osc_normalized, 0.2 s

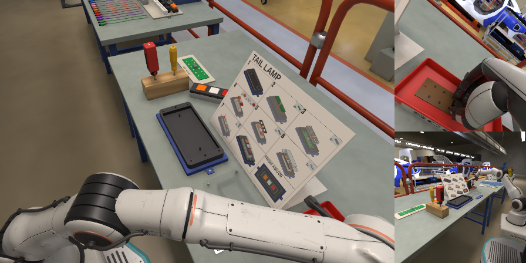R 705 -451 878, 2 0 -100, 99 -13 2, 20, tips 22 45 176, 30 86 178, 6 86 178, -17 81 173, -39 84 155. Base. Camera 269 -429 1533, 39 58 -72, 83 -56 0

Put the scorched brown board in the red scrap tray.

[0.002, -0.002, 0.086, 0.000, 0.000, 0.000, 0.62, 0.000, 0.000, 0.000, 0.000, 0.000, 0.000, 0.000, 0.000, 0.000, 0.000, 0.000, 0.000, 0.000, 0.000, 0.000, 0.000, 0.000, 0.000]
